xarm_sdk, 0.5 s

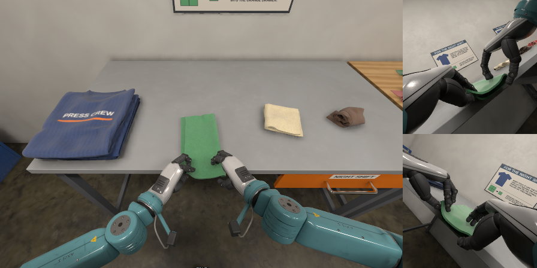R 429 -51 836, 42 36 -83, 81 26 52, 42, tips 15 18 124, 21 76 125, 4 75 125. L 429 36 837, 59 -45 -67, -66 21 -72, 2, tips 11 -42 124, 23 -53 126, 5 -66 123. Base. Head 0 49. Camera 168 0 1307, 66 0 -75, 0 -100 0
right.set_servo_cartesian([428.6, -50.5, 835.5, 147.8, -10.3, 114.2])
right.set_gripper_position(376)
right.move_thumb(15.4, 17.7, 124.4)
right.move_index(21.0, 75.5, 125.5)
right.move_middle(4.5, 74.7, 125.5)
left.set_servo_cartesian([428.9, 36.4, 836.6, -133.1, -10.1, -118.1])
left.set_gripper_position(21)
left.move_thumb(11.3, -42.0, 123.8)
left.move_index(22.5, -52.9, 126.5)
left.move_middle(4.9, -65.8, 123.0)
base.move(0.0, 0.0, 0.0)
head.move(0.1, 48.7)

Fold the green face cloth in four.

right.set_servo_cartesian([429.6, -51.9, 828.8, 150.6, -9.7, 113.0])
right.move_thumb(15.4, 17.5, 124.3)
right.move_index(20.8, 75.7, 125.1)
left.set_gripper_position(3)
left.move_thumb(20.2, -80.0, 101.8)
left.move_index(17.1, -21.9, 109.4)
left.move_middle(4.5, -60.8, 121.3)
base.move(0.0, -0.1, 0.0)
